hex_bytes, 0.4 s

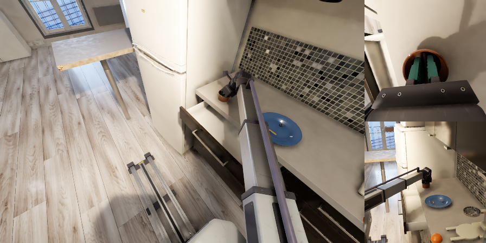R 267 570 712, -26 89 37, 82 0 58, 13. Base. Camera 1492, 0 76 65, 100 0 0

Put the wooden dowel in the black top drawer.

86C803730800800800DC6800800800
